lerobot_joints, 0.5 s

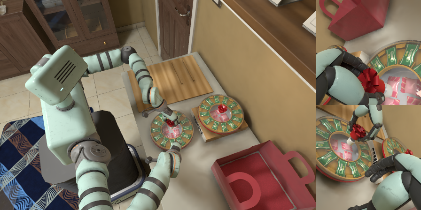R joints 56 120 -54 137 121 -39 3, 370 -306 153, 0 0 -100, 77 64 0, 56, tips 13 5 104, 18 73 105, 4 74 105. L joints 94 23 -74 100 77 -76 74, 439 -146 109, 3 -1 -100, -64 77 -3, 24, tips 13 -20 104, 17 -57 105, 3 -56 105. Torso joints 224. Base. Camera 229 -534 955, 20 51 -84, 90 -43 -5
{"right_j1.pos": 56.3, "right_j2.pos": 119.8, "right_j3.pos": -53.8, "right_j4.pos": 136.8, "right_j5.pos": 120.6, "right_j6.pos": -38.6, "right_j7.pos": 2.7, "right_grip.pos": 69, "right_thumb_x.pos": 12.5, "right_thumb_y.pos": 5.1, "right_thumb_z.pos": 104.3, "right_index_x.pos": 18.0, "right_index_y.pos": 73.3, "right_index_z.pos": 105.4, "right_middle_x.pos": 3.8, "right_middle_y.pos": 73.6, "right_middle_z.pos": 104.7, "left_j1.pos": 94.1, "left_j2.pos": 22.8, "left_j3.pos": -73.7, "left_j4.pos": 100.1, "left_j5.pos": 77.5, "left_j6.pos": -75.7, "left_j7.pos": 73.9, "left_grip.pos": 29, "left_thumb_x.pos": 12.9, "left_thumb_y.pos": -20.0, "left_thumb_z.pos": 103.9, "left_index_x.pos": 17.1, "left_index_y.pos": -56.7, "left_index_z.pos": 104.8, "left_middle_x.pos": 3.5, "left_middle_y.pos": -56.0, "left_middle_z.pos": 105.4, "t1.pos": 224.0, "forward.pos": 0.0, "left.pos": 0.0, "turn_left.pos": 0.0}

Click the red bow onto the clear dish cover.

{"right_j1.pos": 56.3, "right_j2.pos": 119.8, "right_j3.pos": -53.8, "right_j4.pos": 136.8, "right_j5.pos": 120.6, "right_j6.pos": -38.6, "right_j7.pos": 2.7, "right_grip.pos": 70, "right_thumb_x.pos": 12.6, "right_thumb_y.pos": 4.9, "right_thumb_z.pos": 104.2, "right_index_x.pos": 18.0, "right_index_y.pos": 73.6, "right_index_z.pos": 105.4, "right_middle_x.pos": 3.9, "right_middle_y.pos": 73.8, "right_middle_z.pos": 104.7, "left_j1.pos": 91.4, "left_j2.pos": 21.8, "left_j3.pos": -74.9, "left_j4.pos": 99.1, "left_j5.pos": 74.0, "left_j6.pos": -73.8, "left_j7.pos": 73.4, "left_grip.pos": 11, "left_thumb_x.pos": 12.9, "left_thumb_y.pos": -27.5, "left_thumb_z.pos": 102.4, "left_index_x.pos": 17.1, "left_index_y.pos": -51.2, "left_index_z.pos": 103.8, "left_middle_x.pos": 3.5, "left_middle_y.pos": -52.5, "left_middle_z.pos": 103.9, "t1.pos": 224.0, "forward.pos": 0.0, "left.pos": 0.2, "turn_left.pos": 0.0}
